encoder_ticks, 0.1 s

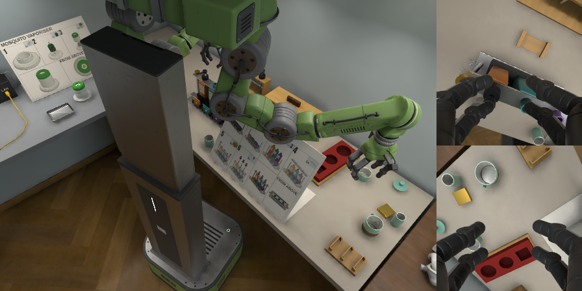R joints 69 -13 68 62 111 158 -89, 227 -579 237, 0 0 -100, -65 76 0, 56, tips 18 -36 146, 18 36 147, -18 36 147, -18 -36 146. L joints -2 -23 82 49 126 140 -134, 478 184 220, 0 0 -100, 14 -99 0, 39, tips 19 27 147, 18 -28 147, -18 -27 147, -18 27 147. Torso joints 830. Base. Camera -528 -538 1039, 54 38 -75, 57 -82 -1
2833,1895,2821,2753,3313,3850,1040,56,18,-36,146,18,36,147,-18,36,147,-18,-36,146,2028,1787,2985,2610,3484,3639,526,39,19,27,147,18,-28,147,-18,-27,147,-18,27,147,830,0,0,2048

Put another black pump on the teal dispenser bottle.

2834,1896,2820,2753,3313,3849,1040,57,18,-36,146,18,36,147,-18,36,147,-18,-37,146,1989,1964,2862,2558,3480,3644,754,39,19,28,147,18,-27,147,-18,-27,147,-18,28,147,831,0,0,2048
